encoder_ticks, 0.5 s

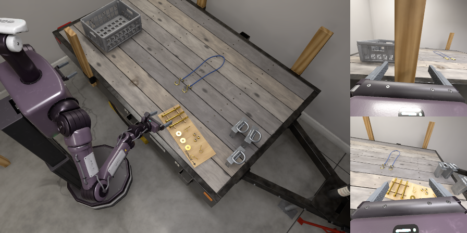R joints -29 42 -15 118 19 -22 19, 482 -268 1028, 91 3 -40, 12 -97 21, 110. L joints -24 32 -15 40 59 59 78, 295 527 890, 100 -1 1, -1 -100 -1, 110. Torso joints 911. Base. Camera 58 -777 2246, 35 34 -88, 74 -67 4
1717,2524,1877,3395,2260,1798,2268,110,1779,2412,1878,2504,2715,2721,2936,110,911,0,0,2048

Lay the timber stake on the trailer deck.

1717,2524,1877,3395,2260,1798,2268,110,1813,2422,1860,2497,2688,2702,2919,110,911,0,0,2048
